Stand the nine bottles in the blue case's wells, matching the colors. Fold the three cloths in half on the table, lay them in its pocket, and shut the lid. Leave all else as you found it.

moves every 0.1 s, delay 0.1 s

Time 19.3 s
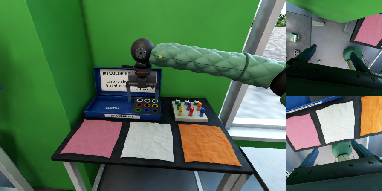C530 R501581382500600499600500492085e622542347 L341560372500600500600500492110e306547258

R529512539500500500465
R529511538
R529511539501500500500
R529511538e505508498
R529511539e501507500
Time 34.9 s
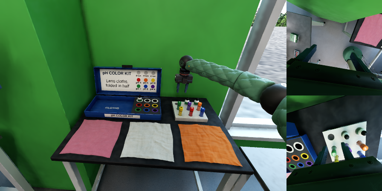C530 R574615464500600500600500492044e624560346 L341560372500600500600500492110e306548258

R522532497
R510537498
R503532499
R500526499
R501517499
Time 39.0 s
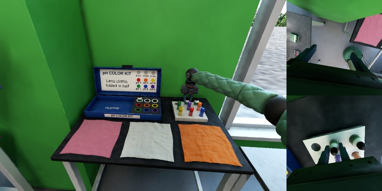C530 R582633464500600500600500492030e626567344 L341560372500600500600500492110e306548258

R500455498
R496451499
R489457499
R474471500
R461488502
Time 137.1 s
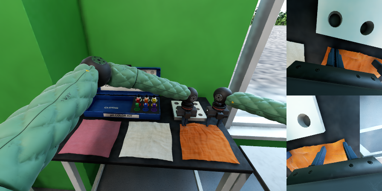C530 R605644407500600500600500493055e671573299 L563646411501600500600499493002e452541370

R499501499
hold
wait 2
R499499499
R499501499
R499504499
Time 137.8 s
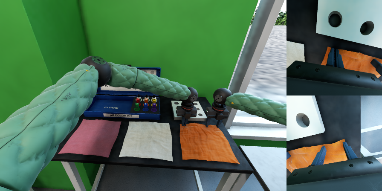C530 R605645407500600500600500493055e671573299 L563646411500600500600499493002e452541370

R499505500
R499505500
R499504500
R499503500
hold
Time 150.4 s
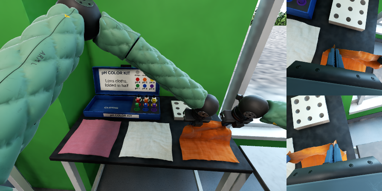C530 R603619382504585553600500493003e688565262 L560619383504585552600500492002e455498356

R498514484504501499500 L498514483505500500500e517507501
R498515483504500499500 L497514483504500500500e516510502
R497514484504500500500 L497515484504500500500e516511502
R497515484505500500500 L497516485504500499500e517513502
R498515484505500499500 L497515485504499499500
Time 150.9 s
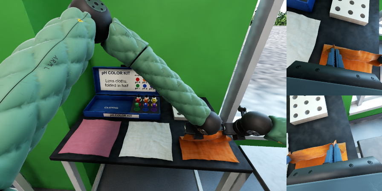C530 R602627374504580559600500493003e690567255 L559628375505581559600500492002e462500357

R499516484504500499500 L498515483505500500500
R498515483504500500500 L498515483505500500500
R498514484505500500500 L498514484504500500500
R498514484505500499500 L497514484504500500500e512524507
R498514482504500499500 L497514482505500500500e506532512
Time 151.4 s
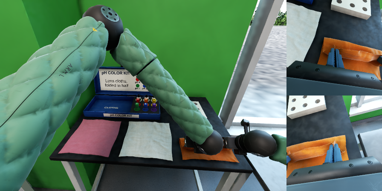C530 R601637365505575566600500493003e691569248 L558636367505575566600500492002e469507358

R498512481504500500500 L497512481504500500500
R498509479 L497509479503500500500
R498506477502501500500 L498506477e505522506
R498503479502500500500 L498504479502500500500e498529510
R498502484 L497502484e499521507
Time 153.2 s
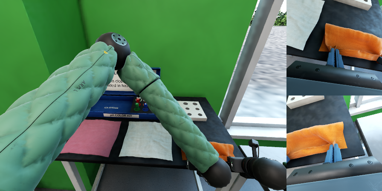C530 R600643351505571570600500493003e692570238 L557642352505571570600501493002e472521363

hold
Re499508498
hold
hold
Re500507497
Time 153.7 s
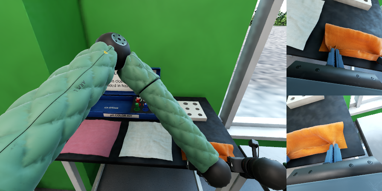C530 R600643351505571570600500493003e692572236 L557642352505571570600501493002e472521363

hold
hold
Re499508498
hold
Re500507497
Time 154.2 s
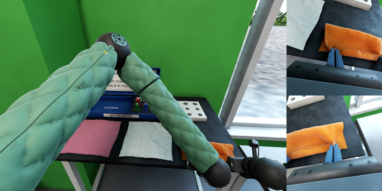C530 R600643351505571570600500493003e692575235 L557642352505571570600501493002e472521363

hold
Re499508498
hold
Re499509497
Re499511495
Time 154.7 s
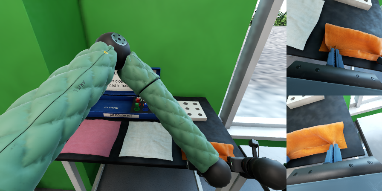C530 R600642351505571570600500493003e691578233 L557642352505571570600501493002e472521363

hold
Re498509498
Re498512496
Re499511495
Re499511495
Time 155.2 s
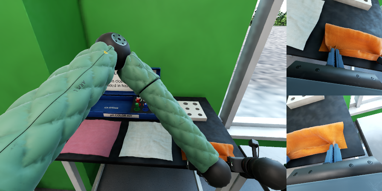C530 R600643351505571570600500493003e690583231 L557642352505571570600501493002e472521363

Re498513495
Re498513495
Re497513496
Re497515494
Re496518493
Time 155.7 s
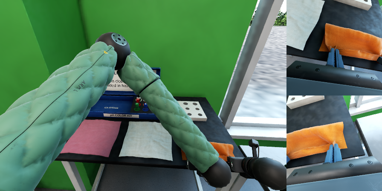C530 R600643351505571570600500493003e689589228 L557642352505571570600501493002e472521363

Re496518493
Re495520493
Re494521492
Re493522493
Re493524491
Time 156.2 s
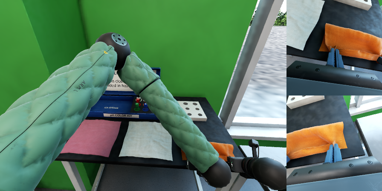C530 R600643351505571570600500493003e686600224 L557642352505571570600501493002e472521363

Re490527492
Re490528490
Re488529490
Re486531491
Re485531491
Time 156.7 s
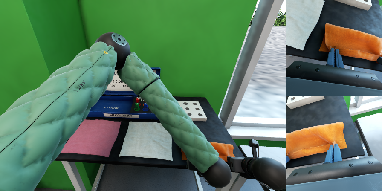C530 R600643351505571570600500493003e680614219 L557642352505571570600501493002e472521363

R500498500e486528492 L499499500
R500496502501501500500 L499496502501500500500
R500494505502501500500 L499494504502500500500
R500491508503500500500 L499491506503500500500
R500490510504500499500 L499491508504500499500
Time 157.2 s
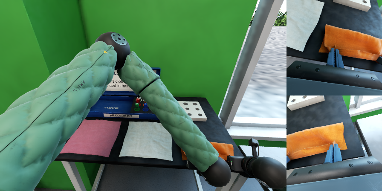C530 R600642353505570572600500492003e676622218 L558641354505569572600501492002e472520362

R500491512505500499500 L500492510505500499500e499503501
R500494512505500499500 L500494511505500500500e496510504
R500497511504500500500 L499496510504500500500e495515505
R500497509504500500500 L499498508503500500500e495513505
R500498506504500500500 L499499506503500500500e499510503
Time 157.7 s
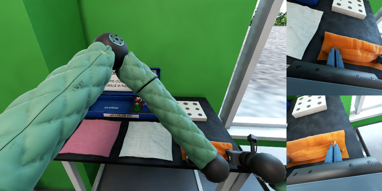C530 R601639359505564577600500493003e674626220 L558638359506564577600500492002e469523364

R500498504 L499499503
hold
L499498500
hold
hold
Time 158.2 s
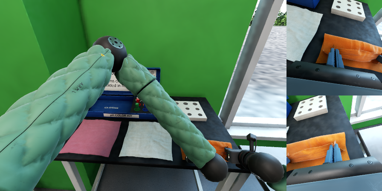C530 R601638361505562579600500493003e674627221 L558638361506562578600500492002e469524364

R499499499501501499527 L498499499501500500528
hold
R499499499500500500500
hold
hold
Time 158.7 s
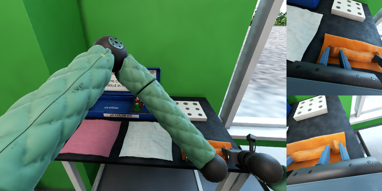C530 R601639361506561579600500492030e674627220 L558638361506562579600501492030e469524364

R499498499
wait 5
L500499498
hold
hold
R499495492498500500500 L499495493498500500500
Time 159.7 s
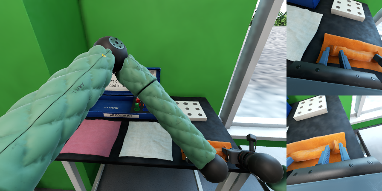C530 R601639361506561579600500492030e674627220 L558638361506562579600501492030e470524364

R498491485495500500500 L498491485495500500500
R496485482492500500500e510483506 L496485481492500500500e490493501
R494480483490500501500e508486514 L494481483490500500500e484489501
R493478491488500501500e502498525 L493478491488500501500
R492478500487500501500e497506536 L492478500487500501500
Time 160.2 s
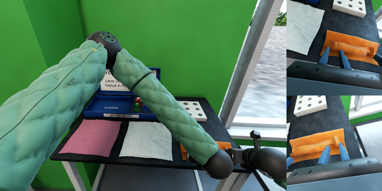C530 R599631354505573568600500492030e677621226 L556631354505573568600500492030e461519365

R492478505488500501500e496505541 L493478505488500501500
R492480505490500500500e496502538 L493480505490500500500
R494483503492500500500e495502532 L494482503492500500500
R495486502493500501500 L495486502494500500500
R497491501 L497492500496500500500
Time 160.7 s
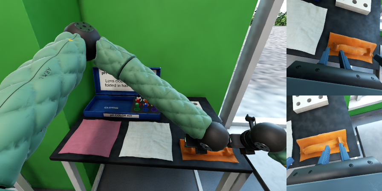C530 R596622356504584554600500492030e676622244 L553621356505584554600500492030e448514364

R499495500499500500500
R499498499
hold
R499498500500500500510 L499499500500500500510
R500500502498500500500 L500500503498500501500
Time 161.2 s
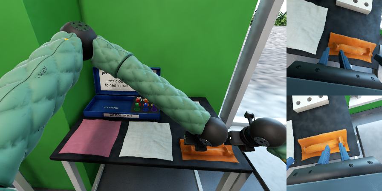C530 R596621356504585553600500492030e676622245 L553621356504585553600500492030e446514365

R500502506494500500500 L503502507494500501500
R501505511489500501500 L505505512489500500500
R502507516486500501500e492501532 L507507517486500500500
R502508518484500501500e496492534 L508508519484500501500
R503507516484500501500e498486533 L508508517484500501500
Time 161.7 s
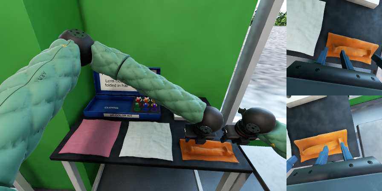C530 R597625363503594534600500492040e673621258 L557624363502594534600500492040e442521367

R503506515484500501500e498485532 L508507517484500501500
R503506515484500501500e496487532 L508506517485500501500
R503506516484500501500e495487532 L508506517485500501500
R503506516485500501500e494487531 L508507517484500501500
R501508511489500501500e498487520 L505509512489500500500
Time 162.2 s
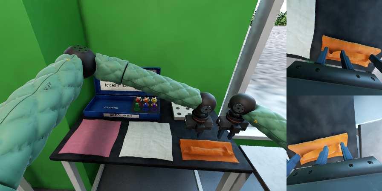C530 R599629372500600504600500492040e672613274 L562629373500600504600501492040e441535370

R500511502e504486506 L501512503496500500500
R499513496e508486497 L499513496
R499513494e505493496 L499513494
R499514495e501501496 L499514495
R499515495 L499515495
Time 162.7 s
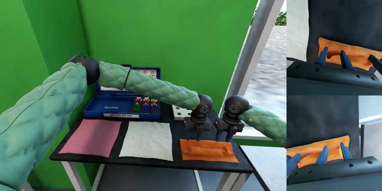C530 R600637371500600500600500492040e675607274 L562637373500600500600500492040e442541371

R498512492 L498512492
R498507487 L498507488
R498503484 L498504485
R498502483 L498503483e506504500
R498502483 L498503483
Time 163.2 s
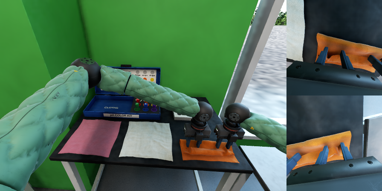C530 R599642365500600500600500492040e677606268 L562642366500600500600500492040e443542371

R498502483 L498502483
R498501483 L498501483
R497500483 L498501484
R498499483 L498500483
R498499483 L498499483
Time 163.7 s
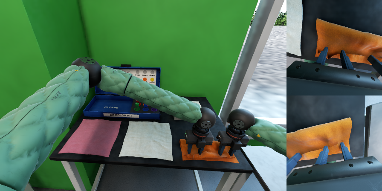C530 R598643356500600500600500492040e680604262 L561643358500600500600500492040e444542371

R498500482 L498499483e505501500
R498499482 L498499483e505501500
R498498483 L498498483e505502500
R497499483 L498498482e505502500
R498498483 L498498484
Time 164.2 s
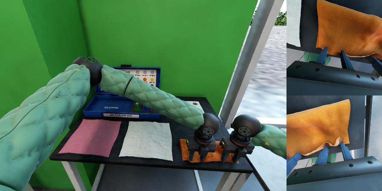C530 R597644347500600500600500492040e683600256 L560643349500600500600500492040e445541371

R498496483 L498497485
R498491487 L498491489
R499486492 L499485493
R499483497 L499483496
R499482498 L498483498
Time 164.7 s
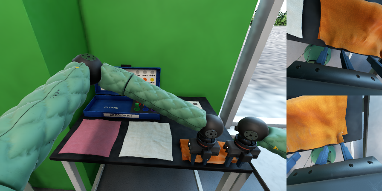C530 R597639342500600500600500492040e685596253 L560638344500600500600500492040e445538371

R499482498 L498483498
R499482498 L499482498
R499483498 L500483498e501493499
R499485498 L499486498e502494499
R499489498 L499489498
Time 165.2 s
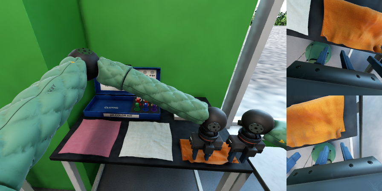C530 R597631341500600500600500492040e686593254 L560630344500600500600500492040e444533370

R498491498 L499492498
R499494499 L499495499
L499497499
hold
hold
hold
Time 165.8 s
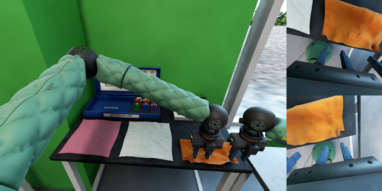C530 R597629341500600500600500492040e686593254 L560628343500600500600500492040e443532370

hold
R498500503500500500497 L499500503500500500497
R498501508 L500501508500500500497
R499502514 L500503513
R500503517500500499497 L500504516500500500497
R499503518500500499497 L500504517
R498503517501500500497 L500504517500500499497
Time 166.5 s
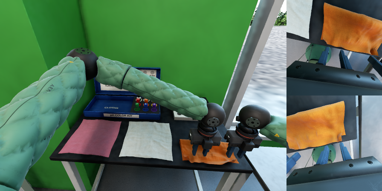C530 R597631348500600500600500492034e683598260 L560630350499600500600501492034e442535370

R499503517501500500497 L500504517e501507501
R499504517500500500497 L500505516500500500497
R500506516500500500497 L500508514
R500509513500500500497 L499513511501500500497
R500513508501500500497 L498515506
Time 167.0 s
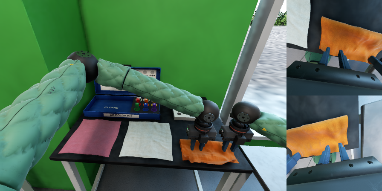C530 R597634357500600500600500492027e680602266 L561635359500600500600500492025e442538370

R500516503501500500497 L498516500500500500497
R500517499500500500497 L496515496
R502515496500500499497 L493512494500500499497
R506510491500500499497 L489507491
R509502487501500500497 L485502488500500500497e496501500
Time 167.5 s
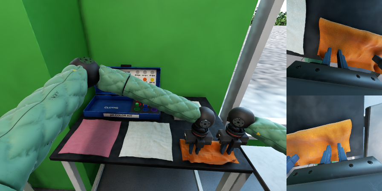C530 R598643357500600500600500492019e680603262 L559643358500600500600500492019e440543371

R511499485501500500497 L484499487
R512499484500500500497 L485498487500500500497
R511499485500500500497 L485499488
R512499485500500500497 L485500488500500500497
R512499485500500500497 L484499488
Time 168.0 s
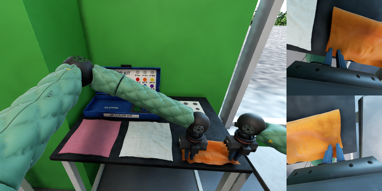C530 R605644350500600501600500492012e685595252 L551644352500600500600500492010e434541371

R512498485 L484498487500500500497
R510496486500500500497 L486496488
R509493488 L487493490500500500497
R505487493499500500497 L491487495
R502483497 L495484499e497492499
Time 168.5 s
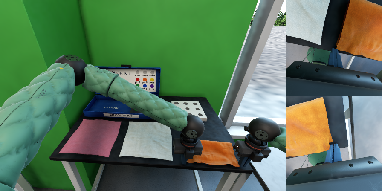C530 R611642343500600501600500492000e689587244 L544642346500600500600500492000e428539371

R500488500500500500500 L498489500
hold
hold
R499498499
hold
R498496499500500500540 L498496500500500500540
